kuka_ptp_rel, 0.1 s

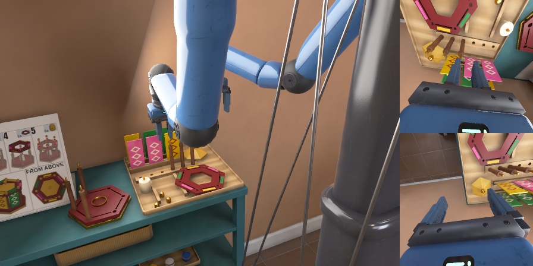R joints -22 26 78 0 -104 22, 554 -24 1004, 0 0 -100, 0 100 0, 94. L joints -5 11 92 -1 -93 2, 541 177 963, 17 -1 -99, 5 100 0, 28. Torso joints 832. Base. Camera -410 458 1450, 82 -36 -44, -42 -91 -5

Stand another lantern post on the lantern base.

L: PTP_REL {A1 -0.55, A2 0.12, A3 -0.27, A4 -0.10, A5 0.14, A6 0.54}
